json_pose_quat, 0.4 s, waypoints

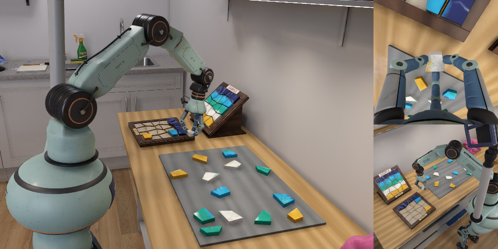R 464 287 77, -17 -3 -98, 98 -9 -17, 33, tips 0 -25 146, 21 12 146, -21 12 146. Base. Camera 49 -1074 654, 26 90 -36, 96 -27 1
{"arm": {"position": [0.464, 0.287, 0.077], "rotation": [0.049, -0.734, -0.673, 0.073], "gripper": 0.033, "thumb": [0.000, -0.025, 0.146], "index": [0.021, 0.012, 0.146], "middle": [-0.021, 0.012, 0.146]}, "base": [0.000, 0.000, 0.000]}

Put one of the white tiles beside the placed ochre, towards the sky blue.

{"arm": {"position": [0.368, 0.350, 0.078], "rotation": [0.063, -0.816, -0.562, 0.122], "gripper": 0.018, "thumb": [0.000, -0.018, 0.144], "index": [0.012, 0.006, 0.143], "middle": [-0.014, 0.009, 0.143]}}
